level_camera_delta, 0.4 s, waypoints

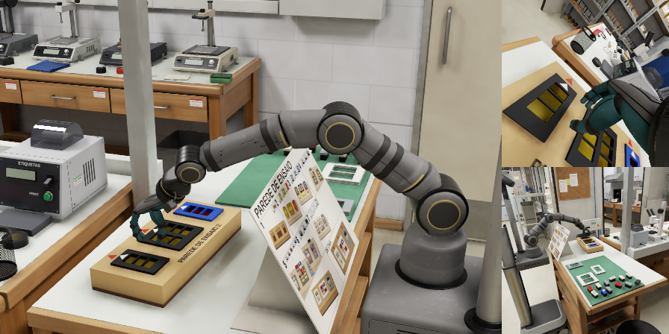R -228 700 1306, 0 100 0, -92 0 40, 35, tips 13 16 104, 18 63 105, 3 64 105. Base. Camera 793, 0 38 93, 100 0 0

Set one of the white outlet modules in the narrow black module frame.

R501500500500500500501t500499500i500500500m500500500 B499401500
